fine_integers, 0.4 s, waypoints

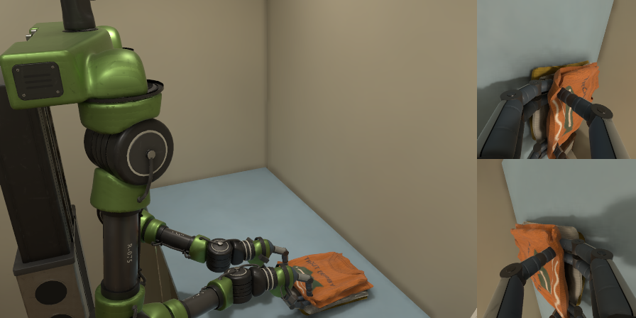R 517 -106 856, 71 1 -70, -70 -3 -71, 3, tips 0 -8 142, 12 12 145, -12 12 145. L 509 36 856, 71 2 -70, 70 2 71, 2, tips 0 8 142, 12 -11 145, -12 -11 145. Base. Camera 43 -937 1693, 29 87 -39, 94 -33 -3
51650,-10559,85569,-17897,17274,-7343,293,0,-791,14170,1151,1180,14509,-1151,1242,14506,50868,3606,85570,17399,17806,7435,189,0,781,14191,1151,-1137,14495,-1152,-1100,14480,0,0,0

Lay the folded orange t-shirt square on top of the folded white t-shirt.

50769,-10603,85525,-17887,17276,-7342,0,0,1104,13154,1151,-507,13776,-1151,-563,13701,50243,3555,85516,17401,17808,7436,0,0,-1209,13094,1152,652,13675,-1152,568,13753,18,2,0
